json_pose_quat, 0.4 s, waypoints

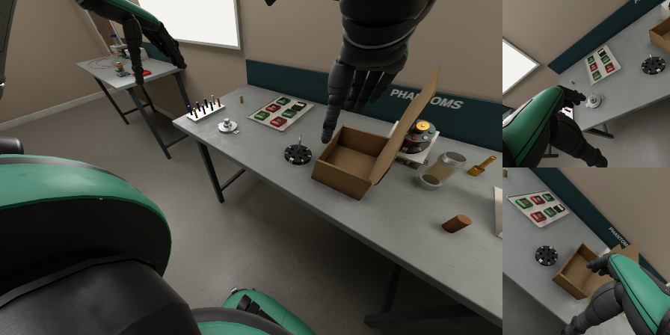R 424 78 1132, 0 0 -100, 100 0 0, 96, tips 15 -12 123, 21 106 124, 4 106 125, -13 107 122, -28 104 102. L 374 468 1182, 0 0 -100, -100 0 0, 96, tips 15 12 123, 21 -106 124, 4 -106 125, -13 -107 122, -28 -104 102. Base. Head 33 40. Camera 126 51 1294, 56 41 -72, 54 -84 -7
{"right": {"position": [0.424, 0.078, 1.132], "rotation": [0.001, 0.707, 0.707, -0.002], "gripper": 0.096, "thumb": [0.015, -0.012, 0.123], "index": [0.021, 0.106, 0.124], "middle": [0.004, 0.106, 0.125], "ring": [-0.013, 0.107, 0.122], "little": [-0.028, 0.104, 0.102]}, "left": {"position": [0.374, 0.468, 1.182], "rotation": [0.002, 0.707, -0.707, 0.002], "gripper": 0.096, "thumb": [0.015, 0.012, 0.123], "index": [0.021, -0.106, 0.124], "middle": [0.004, -0.106, 0.125], "ring": [-0.013, -0.107, 0.122], "little": [-0.028, -0.104, 0.102]}, "base": [0.000, 0.000, 0.000], "head": [0.576, 0.698]}

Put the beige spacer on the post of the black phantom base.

{"right": {"position": [0.424, 0.073, 1.132], "rotation": [0.000, 0.707, 0.707, 0.000]}, "left": {"position": [0.374, 0.464, 1.183], "rotation": [0.000, 0.707, -0.707, 0.000]}, "base": [0.003, 0.018, -0.007]}
